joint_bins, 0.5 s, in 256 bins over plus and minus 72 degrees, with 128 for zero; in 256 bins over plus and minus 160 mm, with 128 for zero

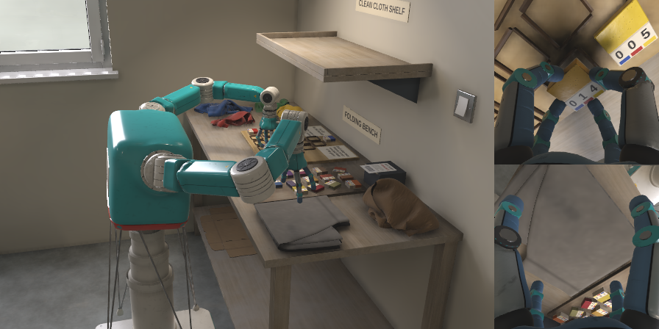R joints 87 80 -56 112 108 -102 -35, 419 -316 956, 0 1 -100, 0 100 1, 126, tips 0 -73 123, 72 0 123, 0 72 123, -72 0 123. L joints 90 64 -77 80 -81 88 -57, 557 331 859, 1 0 -100, -4 -100 0, 41, tips 0 27 123, 27 0 123, 0 -28 123, -27 0 123. Torso joints 299. Base. Camera -99 -1661 1623, 25 89 -38, 96 -27 1

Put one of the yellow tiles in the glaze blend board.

128 128 128 128 128 128 128 255 128 128 128 128 128 128 128 128 128 128 128 128 126 127 127 129 127 125 129 53 128 128 128 128 128 128 128 128 128 128 128 128 128 128 128 128
